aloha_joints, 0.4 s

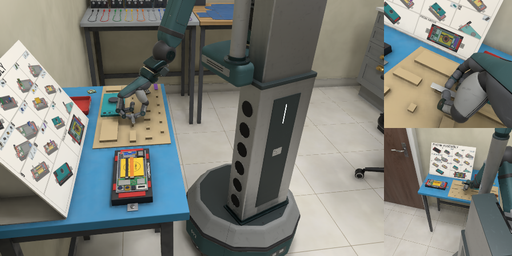R joints -97 37 118 -19 37, -45 554 17, -38 14 -91, 36 93 0, 0, tips 17 35 106, 19 55 108, 6 44 68. Torso joints 600. Base. Camera -901 849 542, 73 -44 -53, -50 -86 3
[-1.700, 0.653, 2.064, -0.325, 0.641, 0.00, 0.017, 0.035, 0.106, 0.019, 0.055, 0.108, 0.006, 0.044, 0.068, 0.600, 0.000, 0.000, 0.000]

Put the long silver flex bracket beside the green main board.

[-1.567, 0.585, 2.121, -0.316, 0.642, 0.00, 0.018, 0.036, 0.105, 0.019, 0.052, 0.107, 0.006, 0.044, 0.068, 0.600, 0.000, 0.000, 0.000]
